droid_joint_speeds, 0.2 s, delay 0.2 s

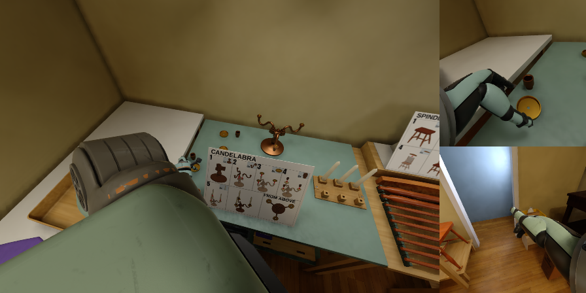R joints -40 58 35 98 49 -40 107, 276 -708 362, 75 6 -66, 8 -100 0, 0, tips 54 81 67, 19 68 88, 4 70 94. L joints -26 20 12 86 -9 -48 131, 208 563 62, 50 8 -86, 16 -99 0, 48, tips 12 3 105, 13 -79 107, 5 -36 62. Torso joints 443. Base. Head 54 50. Camera 34 61 811, 38 52 -77, 81 -59 0

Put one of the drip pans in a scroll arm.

[0.00, 0.00, 0.00, 0.00, 0.00, 0.00, 0.00, 1.00, 0.000, 0.000, 0.000, 0.000, 0.000, 0.000, 0.000, 0.000, 0.000, 0.29, -0.05, 0.03, -0.56, -0.38, 0.31, 0.13, 0.40, 0.000, 0.000, 0.000, 0.000, 0.000, 0.000, 0.000, 0.000, 0.000, 0.000, 0.000, 0.000, 0.00, 0.00, 0.00]
